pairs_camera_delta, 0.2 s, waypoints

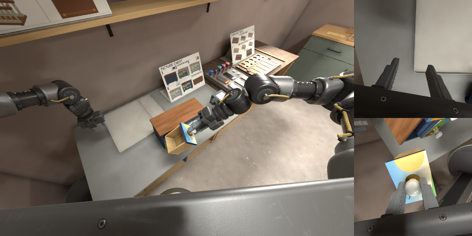R 72 55 538, -69 55 47, 70 34 63, 26. L -450 63 721, 0 58 81, 90 -35 26, 50. Base. Camera 796, 0 -59 -81

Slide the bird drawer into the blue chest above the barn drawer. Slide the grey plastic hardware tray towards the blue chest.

R: position x=+8 y=+35 z=+8 rotation rx=-1.5 ry=-1.3 rz=+15.2 grip=-26 | L: position x=+16 y=-11 z=-62 rotation rx=-0.5 ry=+3.9 rz=+4.5 | base forward=+0 left=+0 turn_left=+0.0
